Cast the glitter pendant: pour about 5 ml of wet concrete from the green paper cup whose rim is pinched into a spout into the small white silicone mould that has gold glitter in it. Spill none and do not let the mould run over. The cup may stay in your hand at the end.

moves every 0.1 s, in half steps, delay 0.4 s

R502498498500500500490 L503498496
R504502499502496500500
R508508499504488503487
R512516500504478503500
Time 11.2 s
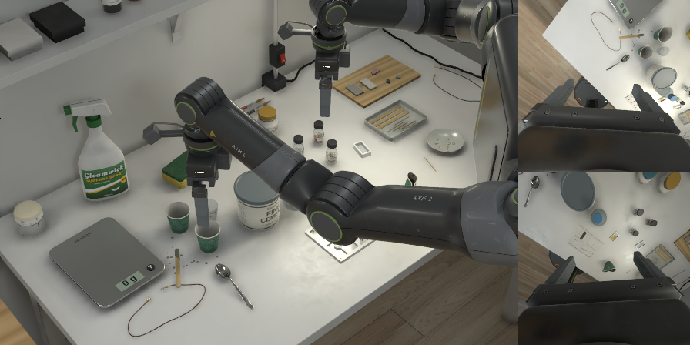C541 R527770616500600500510500599110e597732631 L469763532500600500510500600110e525728489

R516522500505470505494
R502498498500500500500
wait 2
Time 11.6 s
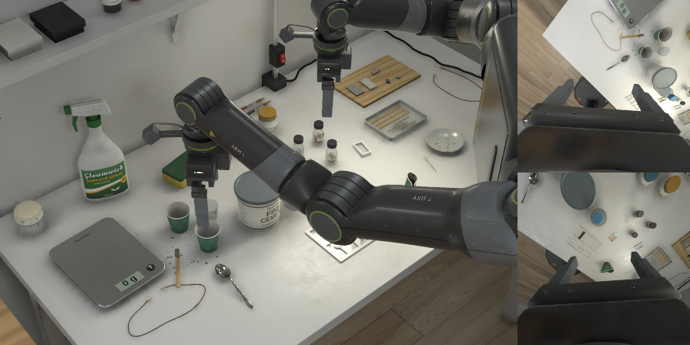C541 R528771617499600501504499600097e598732631 L468763532500600500510500600110e525728489

hold
hold
R505498497500498500497 L503498494
R508504499502492502500 L496498487500498502500
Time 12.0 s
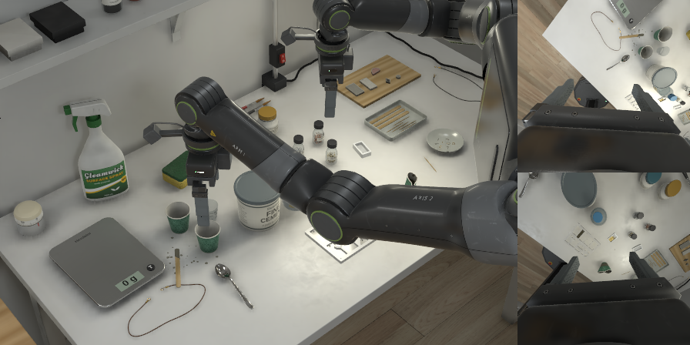C541 R528772617499600502501498600095e598732630 L468763532500600500510500600110e525727489

R512512500506484503500 L483500475500496502500
R516520500508472503500 L472502457497492504500
R522528501510462503495 L460502442495490505500
R530536502514450502500 L452500430495488507500
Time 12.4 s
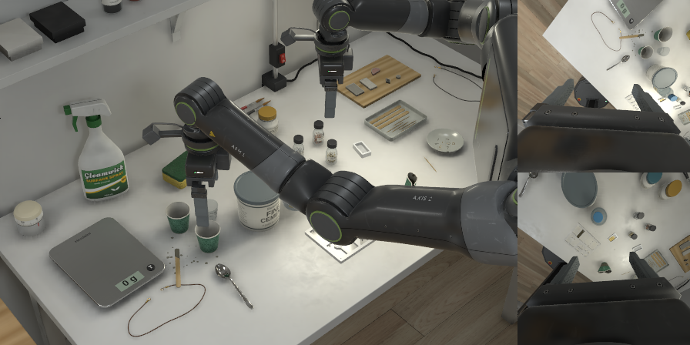C541 R528772617499600502500498600095e598732630 L468763532500600500510500600110e525728489

R536540503516438502500 L449498422495486507500
R542540504518430501500 L449498418495486507500
R548538505520426499495 L450496416495486507500
R550534501523422497500 L452494414495486509500
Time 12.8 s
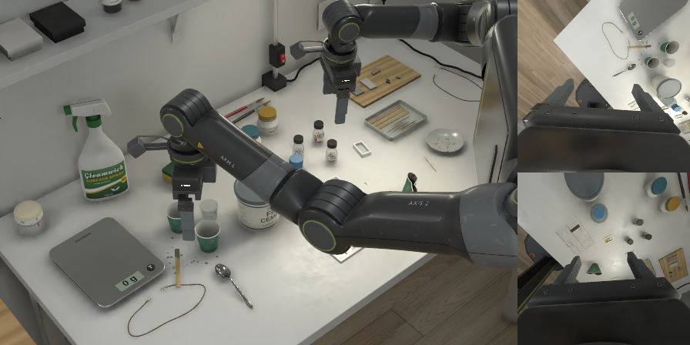C541 R532778618496600507476492597087e604734630 L460764522497600497503503600110e522728485

R553530500525420494500 L456492417495486509500
R553524498525422492500 L462492426495488507500
R553518496526422490495 L471494437495490505500
R555514494528422488500 L481494453495494503500
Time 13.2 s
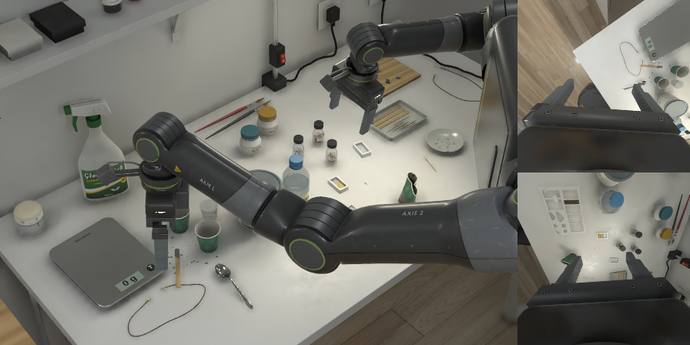C541 R541787619489598518430480568082e616735627 L448764505492599493492507599110e516728475

R553510494528424486500 L489494468497496504500
R550504493524432485500
R544500492522440485495 L501498494
R535498493520450487500
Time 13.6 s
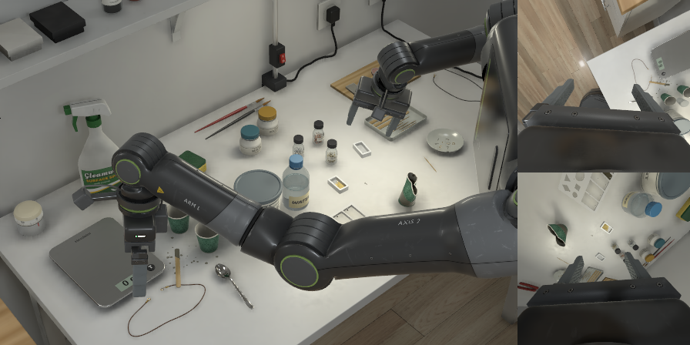C541 R552792618482594528403478512077e631735622 L440763490488599488483510598110e511728467

R527496492518460490500
R521496493513472494500
R515496494509480495500
R508498497505490497500
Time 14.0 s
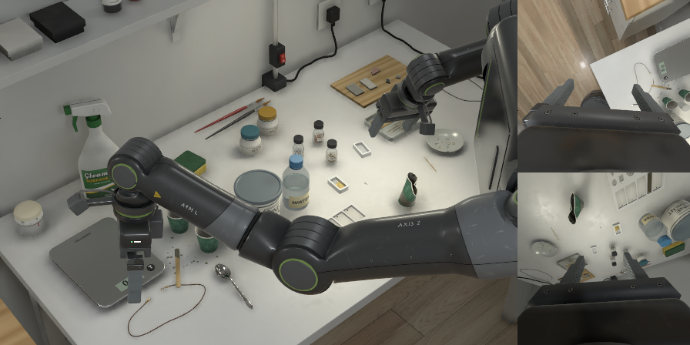C541 R562793617476591535409491461072e644731618 L439762487487598487482511598110e511727465

R504498499500498498497
R502498498500500500497
R500498498500500500497
hold
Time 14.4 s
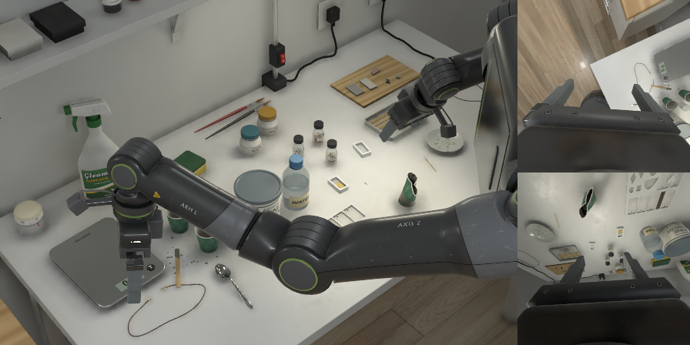C541 R566793616473589537418500443072e650729615 L439762487487598487482511598110e511727465

R502498498
hold
hold
hold
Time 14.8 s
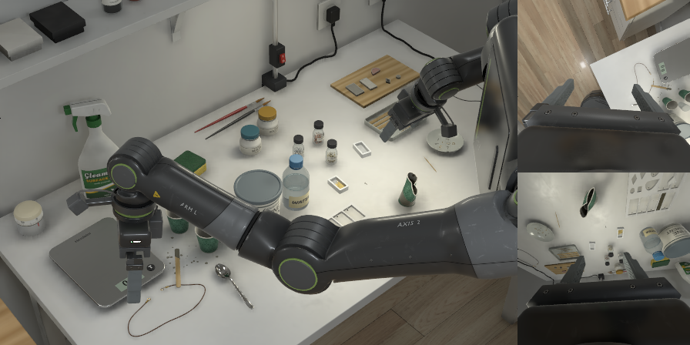C541 R566793616474589537418500442069e650729615 L439762487487598487482511598110e511727465

hold
R505498497 L505498495
hold
R503496496 L505498497
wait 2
R504504501498506502500
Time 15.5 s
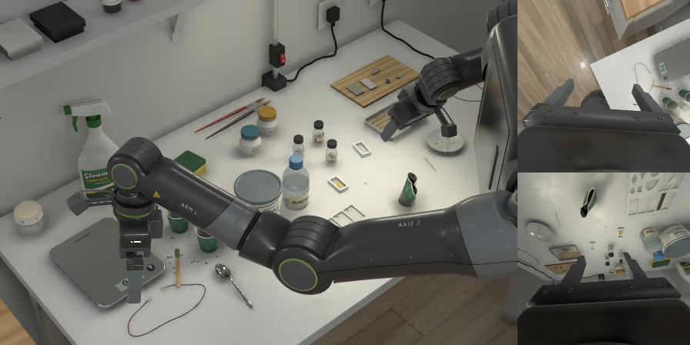C541 R566793616474589537418500442069e650729615 L439762487487598487482511598110e511728465

R506510501494512501500
R510514501492520501500
R512518504490526501500
R513524506488532500500
